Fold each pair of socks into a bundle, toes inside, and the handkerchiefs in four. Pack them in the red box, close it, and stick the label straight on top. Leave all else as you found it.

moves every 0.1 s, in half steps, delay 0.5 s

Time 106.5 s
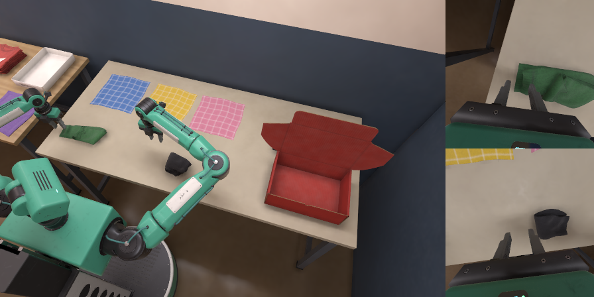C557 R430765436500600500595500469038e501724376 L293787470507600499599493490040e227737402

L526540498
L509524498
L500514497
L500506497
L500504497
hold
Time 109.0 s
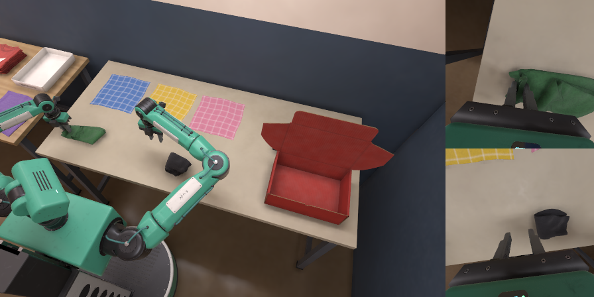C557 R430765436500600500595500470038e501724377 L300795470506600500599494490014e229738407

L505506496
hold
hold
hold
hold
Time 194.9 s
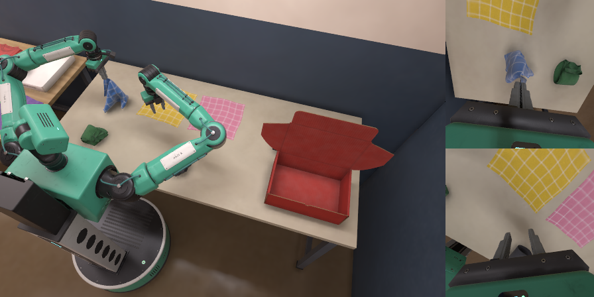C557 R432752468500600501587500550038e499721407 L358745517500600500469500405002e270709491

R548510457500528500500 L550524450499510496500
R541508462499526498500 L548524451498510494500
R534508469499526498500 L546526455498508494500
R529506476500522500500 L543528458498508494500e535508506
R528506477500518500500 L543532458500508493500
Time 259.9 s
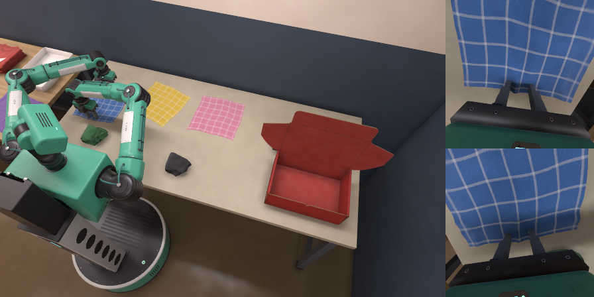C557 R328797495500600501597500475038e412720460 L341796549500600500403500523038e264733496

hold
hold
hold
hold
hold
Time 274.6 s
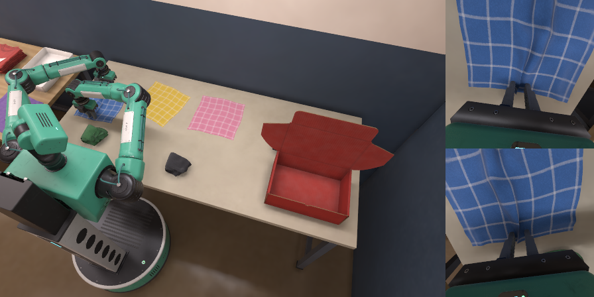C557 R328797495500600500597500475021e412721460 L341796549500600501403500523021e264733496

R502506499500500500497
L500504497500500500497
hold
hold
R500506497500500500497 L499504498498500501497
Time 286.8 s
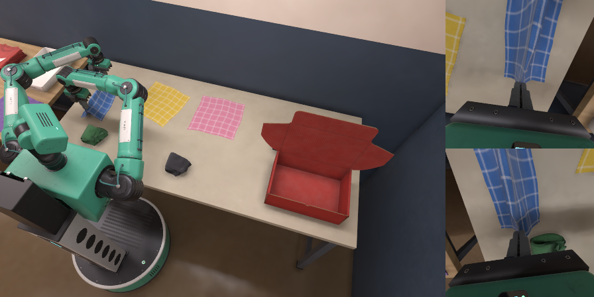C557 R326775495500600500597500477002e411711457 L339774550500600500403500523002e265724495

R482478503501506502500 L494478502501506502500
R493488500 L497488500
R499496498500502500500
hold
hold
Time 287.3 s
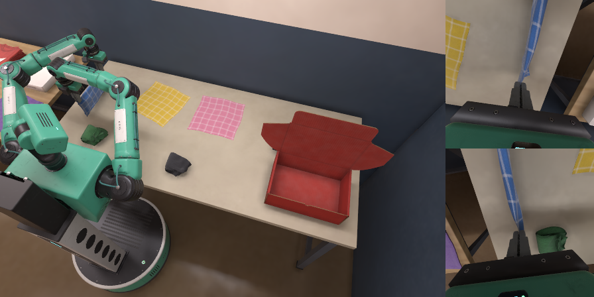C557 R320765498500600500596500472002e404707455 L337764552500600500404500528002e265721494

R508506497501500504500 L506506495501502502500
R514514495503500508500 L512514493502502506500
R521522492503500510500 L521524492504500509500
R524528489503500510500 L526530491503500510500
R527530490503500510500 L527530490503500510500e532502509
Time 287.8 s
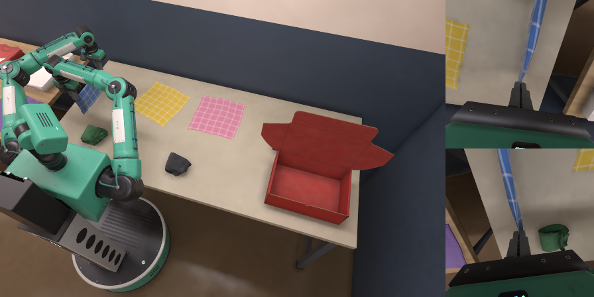C557 R318763498500600500595500470002e401707455 L336762552499600500404499530002e265720493

R529530488504500512500 L529528488504500512500
R533528488505500514500 L532526486505500514500
R536528488505500514500e563514500 L534530485505500514500
R538530487502500513500e563516498 L536530485505500514500
R538530484502500513500 L536530485505500514500
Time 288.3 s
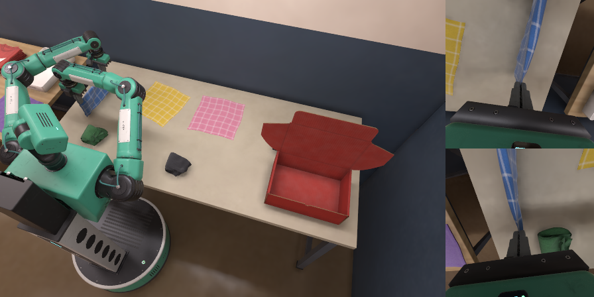C557 R323769497493600502595508470002e410709456 L340768551493600502405492530002e269721495

R539528486505502514500 L538530487505500514500
R538528487505502514500 L538528487505500514500
R536528488502500513500 L536526485505500514500
R535526486502500513500 L535526486504500512500
R533526488505500514500 L533526488504500512500e554508502
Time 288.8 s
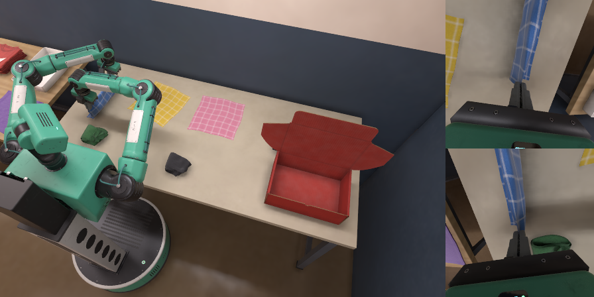C557 R332778494481598506594520471002e426712457 L349777548480598506407480529002e279721497

R533526488505500514500 L533524488505500514500e557506500
R535524486504500512500 L535524486505502514500e559508498
R534524489504500512500 L532526486505500514500e559514498
R532526489505500514500 L530524487505500514500
R529522488504500512500e548526481 L529522488504500512500
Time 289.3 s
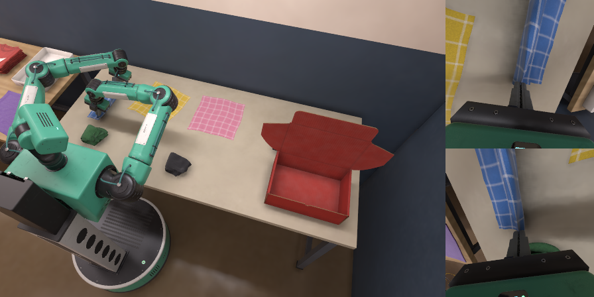C557 R341786491469594510590533471002e443718454 L359785545469595510410467528002e292723499

R518512491502500509500e526514488 L520512493503500508500
Re509506496 L506502495
hold
R499498498
hold
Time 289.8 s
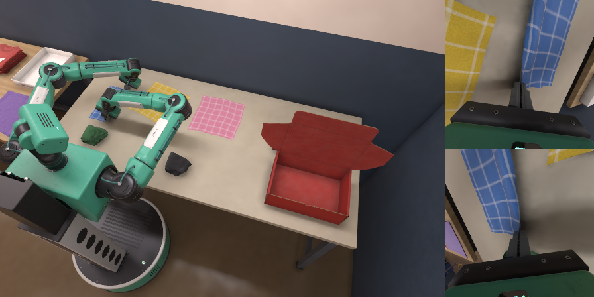C557 R350793488457589514585545473002e458725450 L368792542457589514415455527002e306725498

hold
L499498498
L497498500
hold
hold
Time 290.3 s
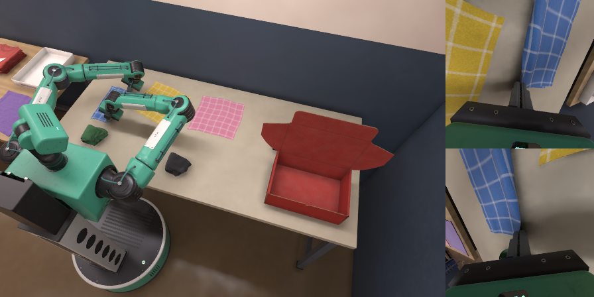C557 R352794488455588514584547473002e462727448 L369793542455588514416453526002e310726498

hold
R499498498502500499506 L499498498500500500510
R500496500 L499498498500500500506
hold
hold
R500498497500500500506 L502496499500500500507
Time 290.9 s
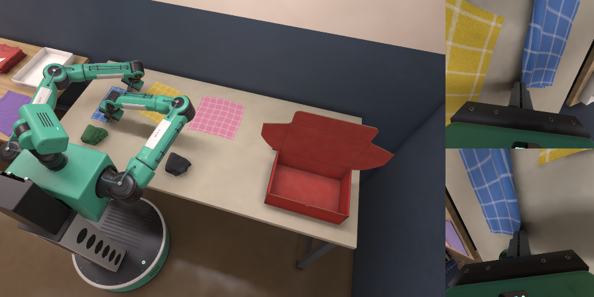C557 R352794488455588514584547473002e462727448 L369793542455588514416453526002e310726498

hold
R500496497500500500507 L500494497500500500506
R502494496 L502494496
R509494496 L509494496
R521494492 L521494492
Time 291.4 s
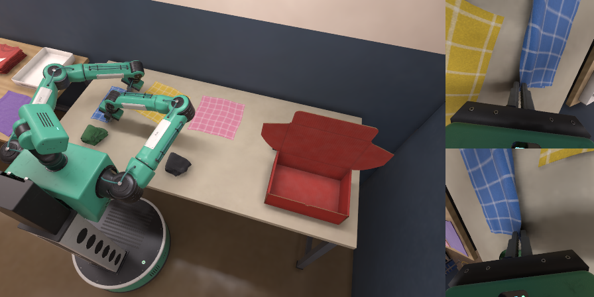C557 R352794488455588515584547474012e462726448 L369793542455588514416453526008e310726498

R532494489 L530494487
R533492488 L535492486
R523484490498500494508 L524482489498500494509
R505468496493500480500 L508466494494500482500
R490456500490498470508 L491452502491500472516
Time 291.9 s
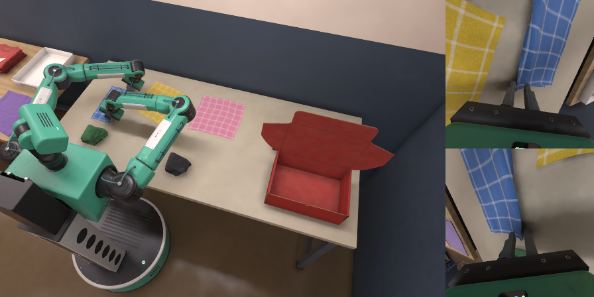C557 R354793487455588515584547474019e463726447 L371792542455588514416453526019e311726498

R484450502490498467500 L482450503490500467500
R494456499494492472504 L476458505491492472504e436490505
R509474496499480478500 L468474507493478478500e445492504
R520486497501470482504 L460484507497468482504e446502505
R523490500504466482500 L456490505498466484500e441510504
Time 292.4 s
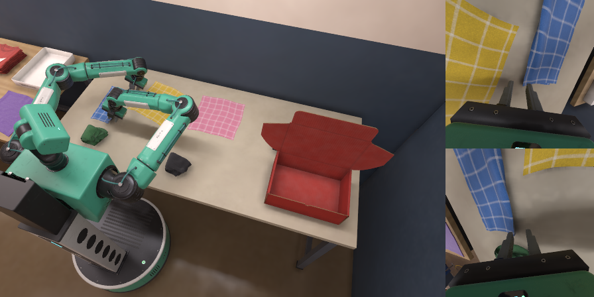C557 R359788486463592512588539472035e465723445 L377787539463592512412461528036e313726497

R521490502505466484504 L453490500498466484504e438506501
R521490504505466484500 L453490498498464484500
R522492509507466482504e490488500 L456490495501464484504
R521492512508466484500e490488500 L457492492502466486500
R518494514507466490504e500498500 L457492490502466489504
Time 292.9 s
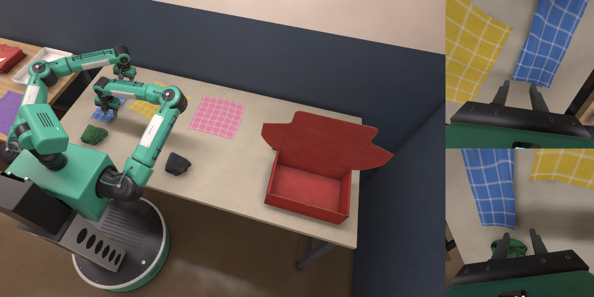C557 R361780486484599505598517487043e454712448 L369779542484599503402484513044e296723498

R518496517508466497500 L459494486501466494500
R517496520507466500504 L462496483500466500504
R514498522507466502500 L466498481500466500500
R511500524507466502500 L467498480500466500500
R509500526505466504500 L469500478500466500500
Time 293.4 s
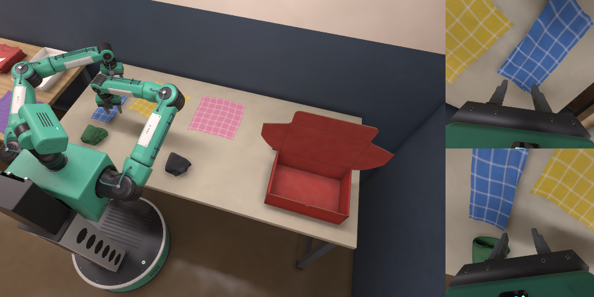C557 R366778488497600508598502519056e452709448 L356777541498600500402498481056e277724497

R506502528505466504500 L472502476498466501500e473498490
R503504530505466504500 L475504474498466501500e474494489
R500506530505466504500 L480504473500466500500
R496506531505466504500e499524508 L482504473501466502500
R491506532506466505500e494522509 L484506472500464503500
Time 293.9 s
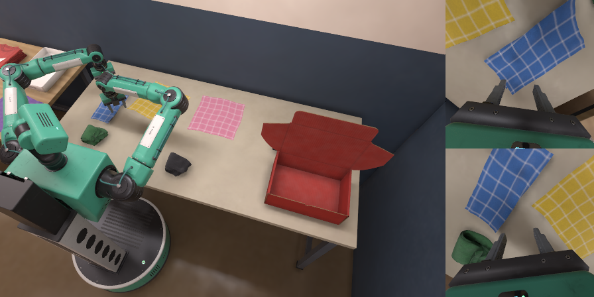C557 R370778495493599512587500550059e456713447 L346777537500600500413500450060e264724494

R488508531505466506500e491526512 L487508472498464501500
R487510530504466505500 L492510473500466500500
R483512528504466505500 L495510474500466500500
R480512527505466506500 L498512474500466500500
R476510528505466506500 L502512476500466500500
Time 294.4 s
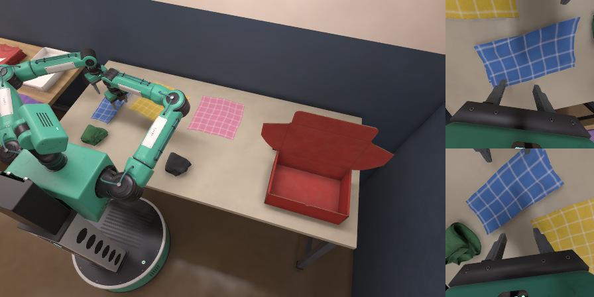C557 R369780504486598513566500575059e457719449 L340779530500600500434500425060e256722491

R480508520504474505500 L504508482500474500500
R490504507501488502500
hold
hold
L500498497
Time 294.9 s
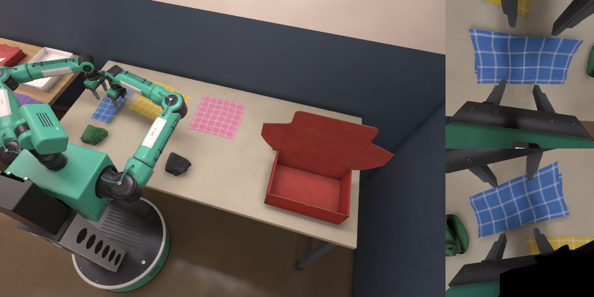C557 R365783512477597510538500592059e454727453 L338782524500600500462500408060e252723489

R500518500 L502518496
R492552503e492528509 L505556496e509518508
R491566504e486530511 L505568496
R496548501 L502548499
R500524497 L500524497
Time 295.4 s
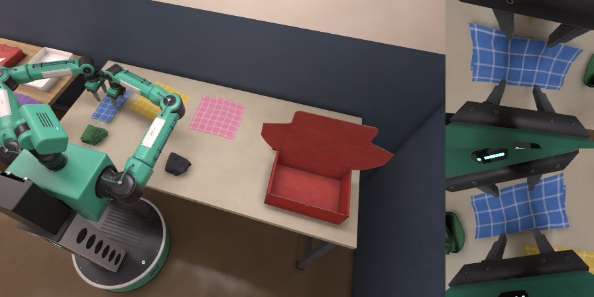C557 R362784514475597508530500595059e451730454 L338783522500600500470500405060e252723489

R502510496 L502510496
R500508497 L502508496
L500508497
hold
hold
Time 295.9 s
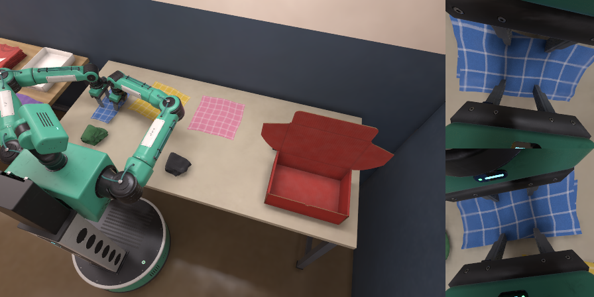C557 R361796515476597508530500595059e449735456 L339795522500600500470500405060e252727491

hold
R500508497498500501495 L500508497498500501495
R499508496 L499508496
R500508493498500501490 L500508493498500501495
R498508491 L498508491
R498510491497500500496 L497508490500500500494
R497510490 L497508490
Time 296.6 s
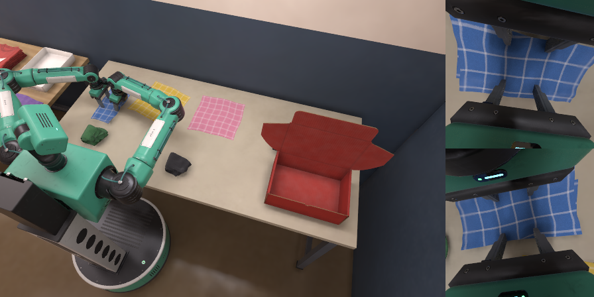C557 R361796515475597509530499595059e449736456 L339795522500600501470501405060e252728491

R497510490497500500494 L497510490497500500495
R497510490 L498510491
R498510491497500500495 L497510492498500501495
R500510490 L497510490
R500510490498500501495 L497510490498500501495
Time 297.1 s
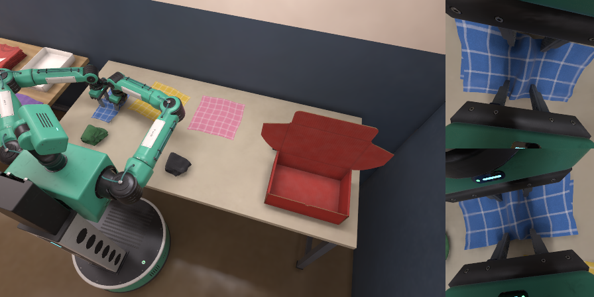C557 R361796514475596509530499595045e450736456 L339795521500600502470502405044e252728491

R497510490 L497510490
R497510490497500500494 L497510492498500501494
R498510491 L496510491
R498510491497500500495 L496510491499500498495
R500510490 L496510491
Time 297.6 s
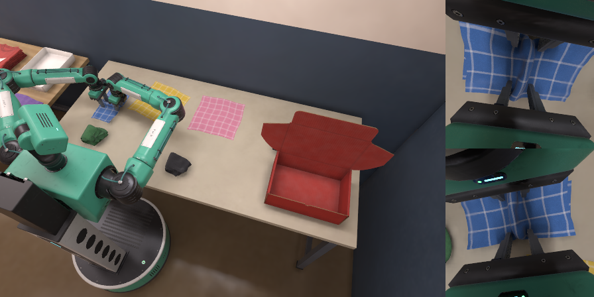C557 R360796513475597509530499595029e450736456 L338796519500600501470501405029e251728490

R498510491498500501494 L496510491498500501495
R498510491 L497510490
R500510490497500500496 L498510491498500501495
R499510488 L498510491
R498510491499500498495 L497510490498500501495
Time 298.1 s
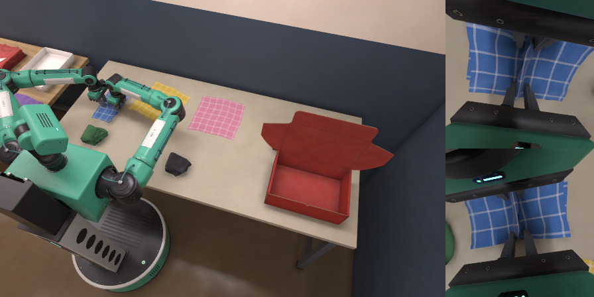C557 R360796511475597509530499595018e450735455 L338796518501600501470502405018e250728490

R498510491500500500495 L497510490
R500510493 L497510492
hold
L496510495
hold
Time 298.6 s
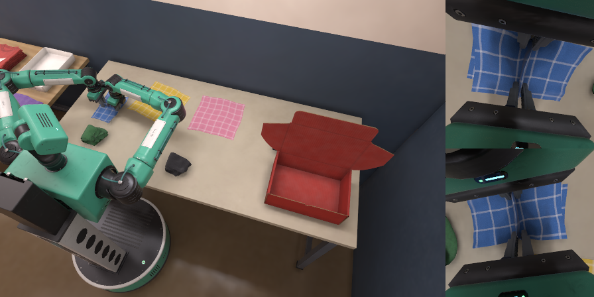C557 R359796510475596508530499595003e451735455 L338796517500600501470501405003e250728489

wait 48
R501500494 L498500497
R501488494 L499488496498498501500
R502478496499498498500 L499476496
R502470496 L499468496500498500500e500482497
R500470497 L500468497
R500474497 L502472499
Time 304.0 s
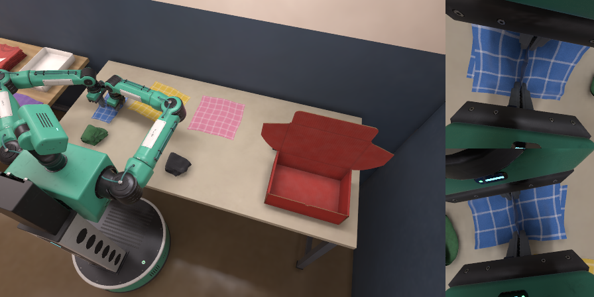C557 R359796509475596509530499595003e451735455 L337796516500600501470501405003e249728489

R502484499500498500500 L502484499
hold
L500498497
hold
R502494496 L500494497
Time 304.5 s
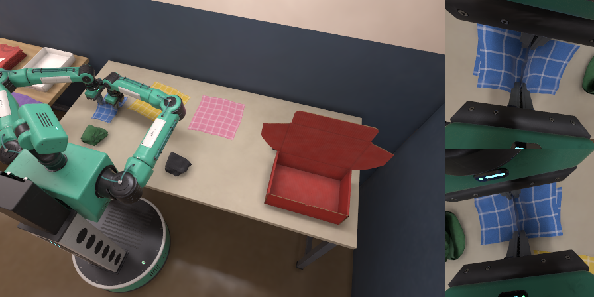C557 R359791509476597508529499596002e451733455 L337790515500600500471500404003e249725488

R502476496e494482499 L502476499499500498500
R502456496499502498500e492472499 L502456499499500496500
R500444497499502496500 L500444497499500496500
R500444497498502494500 L500444497498500497500
R502444496 L502444499498502497500
R503444498499500496500 L502446499499502496500e500478493
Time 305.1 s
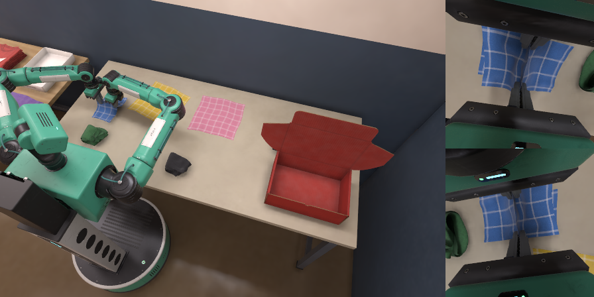C557 R359789509476597508528500596002e451732455 L337788515500600500471500404003e249724488

R502446496499500496500 L502444499
R499448496499500496500 L502448499499500496500
R502468499 L502466499
R502488499
hold
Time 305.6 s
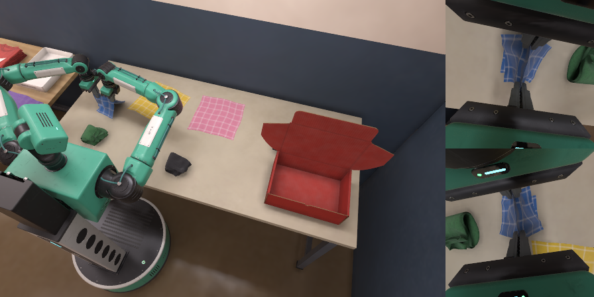C557 R359775508479597507530500595002e449723454 L337774515504600498471500404003e247721486

hold
hold
hold
L500498497
R507496492e503494498 L504496492
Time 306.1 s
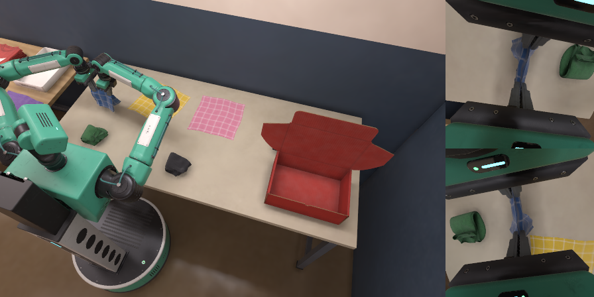C557 R359765508482598506530500595002e446718453 L337764516507600498470500405003e246717485

R527490472499500498500e526488485 L524490472
R547484452 L544484452499500498500
R555482444500500497500 L555480444
R555482444 L552480443499500498500
R552484443499500498500 L548484444e533478508
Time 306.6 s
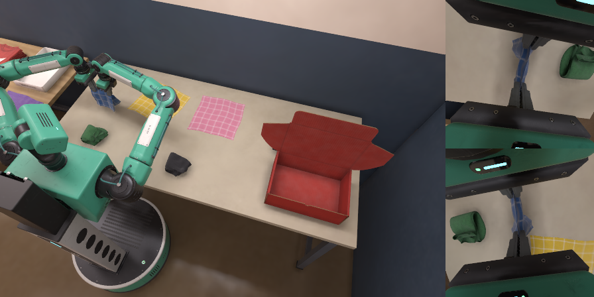C557 R359765508481598506530500595002e446718453 L337764516507600498470500405003e246717485

R551486444498500497500 L548486444499500496500
R552488443e551490462 L550488443
R552490443e552492459 L548490444499500498500
R552492443498500497500e550498460 L550492443499500498500
R551496444e548502461 L550496443
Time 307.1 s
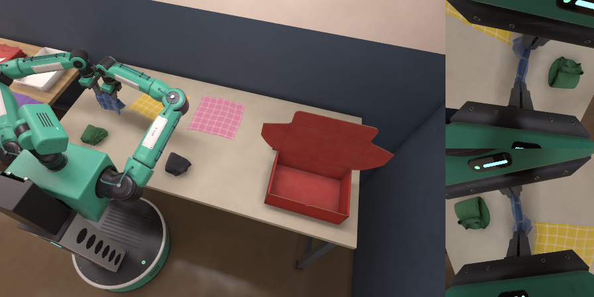C557 R370762497483598506530499595002e459715447 L348761505508600497470500405003e253714487

R551498444e550506457 L547498442499500498500
R551500442e551506452 L548500441
R552502439 L547500440
R552502436 L548500437
R554502435 L549502436e563478500
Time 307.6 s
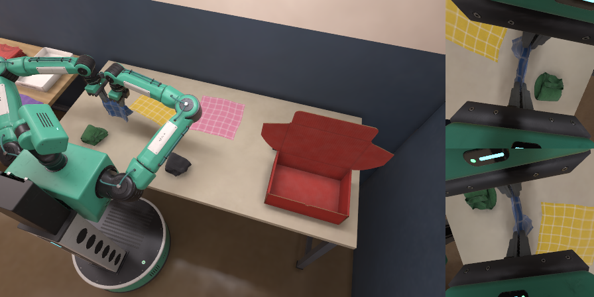C557 R383759483484599505530500595002e473713436 L361758490511599497470500405003e263708489

R554502435500500497500 L549502436
R552504436 L546502435
R550504437e544512432 L545504436
R548506441 L544506442
R547506442 L542506443
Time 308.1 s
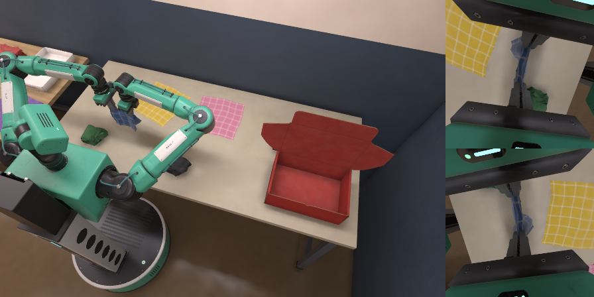C557 R396760467484599505530500595002e487715422 L375759474512599496470500405003e277704490

R543506448 L539506448e559486488
R540506453 L534506455
R534506459 L528506461
R531506464 L525506466
R528508471 L523508470501500502500
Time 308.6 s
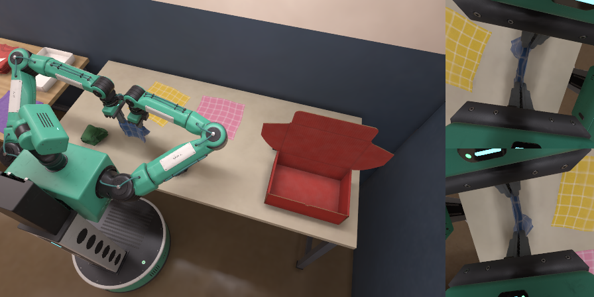C557 R410761450484599506530499595002e499718404 L389760457512599496470500405003e295698489

R525512474 L521512474
R525516476 L518516477
R522518479 L514518479
R515518484 L511518484
R511518492 L505516494
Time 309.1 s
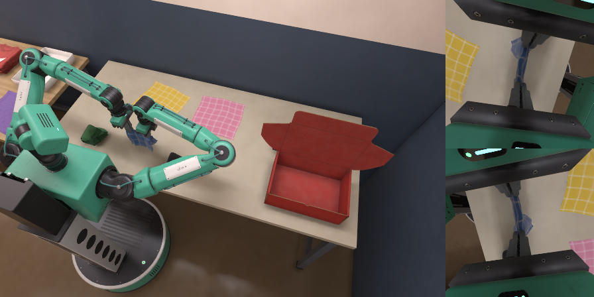C557 R420763439484599506530499595002e507724388 L399762446512599496470500405003e309696486

R506516505494500499500 L502516506496500501500e506512505
R507514520493500500500 L502516519494500502500
R510516533493500500500e498500517 L505516534492500503500
R514516542493500500500 L508516541492500503500
R514514545493500500500 L509516546492500503500
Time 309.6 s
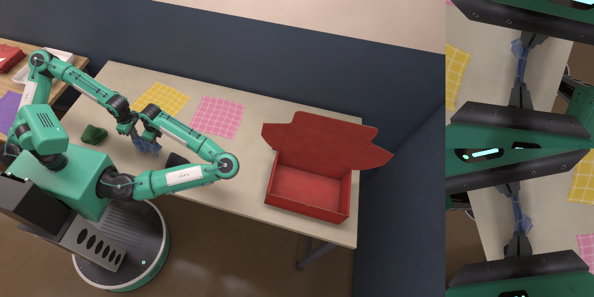C557 R426767433484599505530500595002e510729378 L405766440511599496470500405003e318696484

R514516545491500502500 L509518546492500503500
R512518539490500503500 L507520540491500504500
R511520534488500501500 L506520535490500503500e501532514
R510522533487500502500 L506522531488500504500e502532513
R508524531487500502500 L504522532486500505500
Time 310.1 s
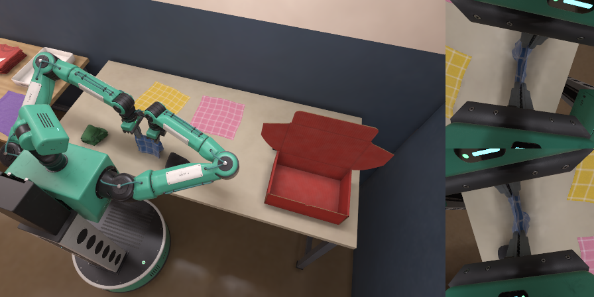C557 R429772439483599500530505595002e509730381 L407771445510599491470494405003e318702487

R508524531487500502500 L506524531486500505500
R508524531487500502500 L506526531488500504500
R507524530488500504500 L506524531488500504500
R507524530488500504500 L504522529486500505500
R507522530487500502500 L504522529486500505500
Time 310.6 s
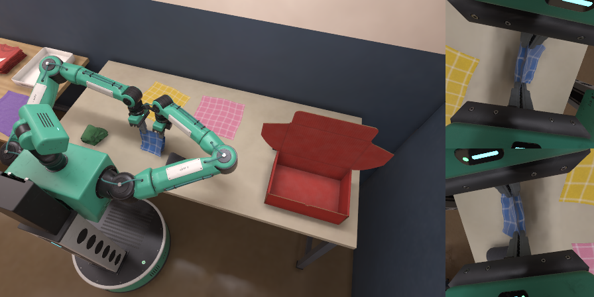C557 R432777449480597490529516594002e508732389 L410777456507598482470484406003e318711491

R507522530487500502500 L506524528488500504500
R508522527488500504500 L505522526490500503500e512532503
R508520527488500504500 L505520526488500504500e511528502
R508520527488500501500 L505520526488498504500
R505520526488500501500 L505520526488498504500
